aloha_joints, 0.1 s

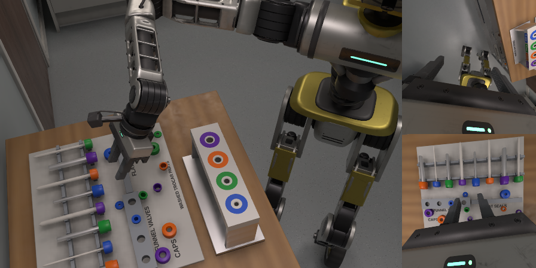R joints 121 78 -124 111 -112 80 -104, 441 -446 142, 31 -32 -90, -66 -75 4, 39. L joints 151 40 -109 108 140 -98 64, 307 149 382, 0 0 -100, 0 -100 0, 110. Torso joints 421. Base. Camera 848 -81 910, -57 -23 -79, -37 93 0
[2.640, 0.694, -1.902, 1.884, 2.442, -1.718, 1.117, 1.00, 2.113, 1.365, -2.166, 1.944, -1.954, 1.389, -1.816, 0.35, 0.421, 0.000, 0.000, 0.000]

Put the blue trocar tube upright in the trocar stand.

[2.640, 0.693, -1.903, 1.884, 2.442, -1.718, 1.117, 1.00, 2.013, 1.366, -2.199, 1.848, -2.067, 1.248, -1.737, 0.35, 0.421, 0.000, 0.000, 0.000]
